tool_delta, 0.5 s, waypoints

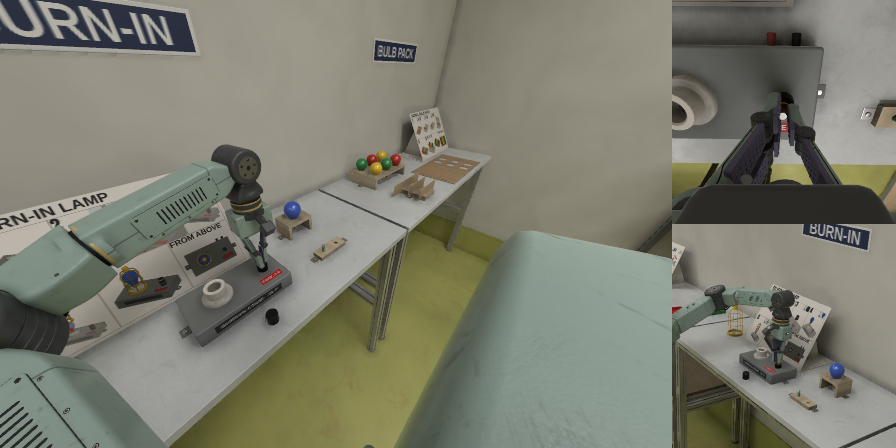R -195 398 428, 0 100 0, 68 0 73, 6. Base. Camera 485, 0 57 82, 100 0 0

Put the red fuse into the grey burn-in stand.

R500500501500500500520 B500500500
